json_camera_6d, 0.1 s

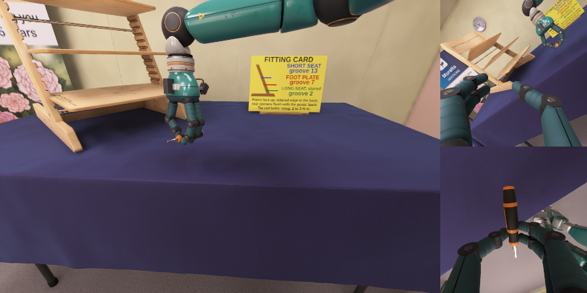R -89 -23 444, -2 96 28, 81 18 -56, 11, tips 0 -15 144, 12 13 146, -12 12 146. L -310 32 125, 0 -46 89, 71 63 32, 38, tips 0 6 144, 12 -51 147, -12 -48 147. Base. Head -46 26. Camera 271, 0 -90 -44
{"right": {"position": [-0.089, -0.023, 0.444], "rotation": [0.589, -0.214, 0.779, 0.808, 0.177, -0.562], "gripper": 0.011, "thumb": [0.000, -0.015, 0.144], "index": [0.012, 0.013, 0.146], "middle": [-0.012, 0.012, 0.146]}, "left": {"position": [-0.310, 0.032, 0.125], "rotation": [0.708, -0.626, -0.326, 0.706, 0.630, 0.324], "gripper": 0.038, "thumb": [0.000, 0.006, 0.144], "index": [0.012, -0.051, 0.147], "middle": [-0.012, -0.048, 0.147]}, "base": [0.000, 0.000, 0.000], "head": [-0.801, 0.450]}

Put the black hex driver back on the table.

{"right": {"position": [-0.083, -0.041, 0.467], "rotation": [0.464, -0.353, 0.812, 0.886, 0.187, -0.425], "gripper": 0.000, "thumb": [0.000, 0.013, 0.129], "index": [0.012, -0.014, 0.131], "middle": [-0.012, -0.012, 0.134]}, "left": {"position": [-0.310, 0.032, 0.125], "rotation": [0.709, -0.625, -0.327, 0.706, 0.629, 0.326], "gripper": 0.038, "thumb": [0.000, 0.006, 0.143], "index": [0.012, -0.051, 0.147], "middle": [-0.012, -0.049, 0.147]}, "base": [0.000, 0.000, 0.000], "head": [-0.800, 0.450]}
